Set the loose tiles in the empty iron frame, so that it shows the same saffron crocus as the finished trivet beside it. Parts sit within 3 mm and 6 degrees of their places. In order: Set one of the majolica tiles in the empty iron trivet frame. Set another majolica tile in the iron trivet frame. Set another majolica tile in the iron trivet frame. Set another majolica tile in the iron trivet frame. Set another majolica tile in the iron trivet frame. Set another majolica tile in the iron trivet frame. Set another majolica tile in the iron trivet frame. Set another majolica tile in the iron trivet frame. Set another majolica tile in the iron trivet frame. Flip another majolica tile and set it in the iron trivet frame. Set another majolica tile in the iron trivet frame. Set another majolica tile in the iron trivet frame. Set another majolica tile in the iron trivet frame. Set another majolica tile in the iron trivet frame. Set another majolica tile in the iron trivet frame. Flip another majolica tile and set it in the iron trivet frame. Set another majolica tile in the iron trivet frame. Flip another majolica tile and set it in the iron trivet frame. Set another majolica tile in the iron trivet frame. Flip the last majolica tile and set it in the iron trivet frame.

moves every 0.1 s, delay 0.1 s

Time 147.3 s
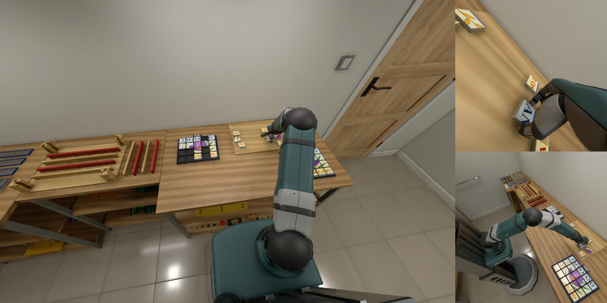C551 R574691437519598501496500600024t515519624i515574625m507544571e555579345 E492551

R489502494505473478500m500500497
R492502495507475477500
R495502496508479479500t500508499i501492499m500500498
R497502497505488487500t500503500i500497500m500500501
R499501498502495495500t500499500i500501500
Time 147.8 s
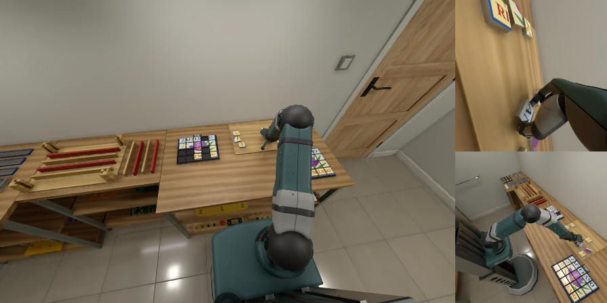C551 R571692435550583526454500589024t515520624i515574625m507544567e552576344 E492551

Rt500497500i500503500
R500500500500500500500t500496500i500504500
hold
Rm500500502
Rm500500504
R500499500t500498500i500502500m500500504
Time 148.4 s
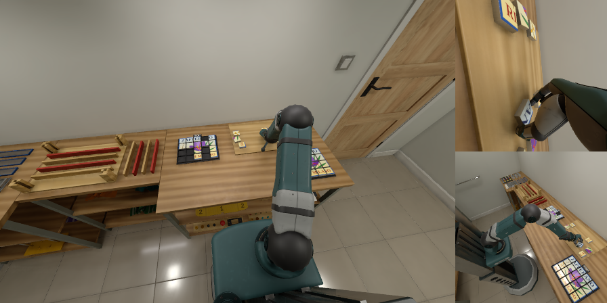C551 R570692435551581527453500588031t515515624i515578626m507544569e551576344 E492551

R500493500t500498500m500500503
R501487500500501502500m500500502
R502486501501508509500
R502488501502516517500
R503491501503524525500
